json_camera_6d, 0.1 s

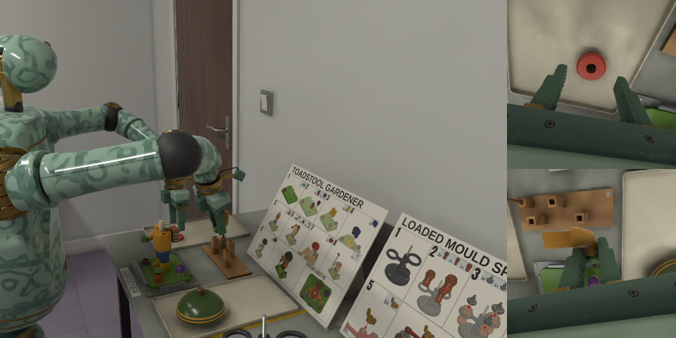R -90 156 1258, 16 87 47, 57 31 -76, 17. L -241 172 1498, -1 96 28, 49 25 -83, 60. Base. Camera 654, 1 -96 -29
{"right": {"position": [-0.090, 0.156, 1.258], "rotation": [0.804, -0.392, 0.447, 0.573, 0.308, -0.760], "gripper": 0.017}, "left": {"position": [-0.241, 0.172, 1.498], "rotation": [0.869, -0.130, 0.477, 0.495, 0.249, -0.833], "gripper": 0.060}, "base": [0.000, 0.000, 0.000]}

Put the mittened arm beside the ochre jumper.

{"right": {"position": [-0.119, 0.117, 1.238], "rotation": [0.805, -0.381, 0.455, 0.572, 0.295, -0.765], "gripper": 0.000}, "left": {"position": [-0.241, 0.171, 1.498], "rotation": [0.869, -0.130, 0.477, 0.495, 0.249, -0.833], "gripper": 0.060}, "base": [0.000, 0.000, 0.000]}
